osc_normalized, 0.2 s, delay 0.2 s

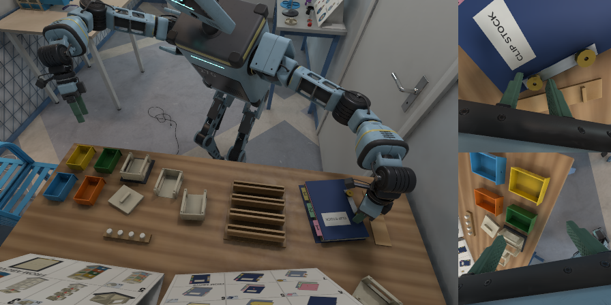R 633 -244 962, 23 34 -91, -50 -76 -41, 100. L 388 753 850, 0 1 -100, -100 10 0, 38. Base. Camera 913 569 1583, -54 -33 -78, -54 84 2

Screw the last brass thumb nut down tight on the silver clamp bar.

[0.000, 0.000, 0.000, 0.000, 0.000, 0.000, -0.82, 0.000, 0.001, 0.002, 0.001, -0.001, 0.448, 0.31, 0.000, 0.000, 0.000]
